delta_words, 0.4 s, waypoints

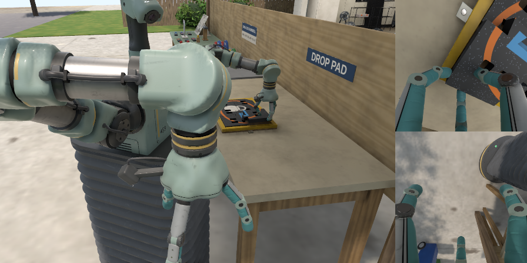R -7 339 333, 0 100 0, 37 0 93, 142, tips 0 -82 147, 71 41 147, -71 41 147. L 338 590 1333, 2 100 1, -94 1 35, 43, tips 0 31 147, 25 -13 145, -25 -14 145. Base. Camera 1498, -1 45 89, 100 2 0

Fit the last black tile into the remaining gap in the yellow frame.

R right 0 L right 1 down 11 tipaway 1 tipleft 2 close 15t500485494i490508497m511511495 B500500500
